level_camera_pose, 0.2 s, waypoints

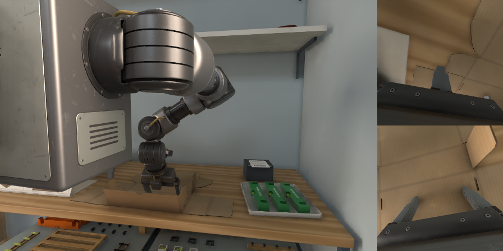R -92 347 872, 12 86 50, 97 0 -23, 106. L -328 317 1002, 0 100 -1, 99 0 -14, 0. Base. Camera 365, 0 10 99, 100 0 0
R477587468512586550597500477106 L418579500500600499599500486000 B500500500

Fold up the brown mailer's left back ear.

R477590468512587549597500477106 L418581503500600500597500477000
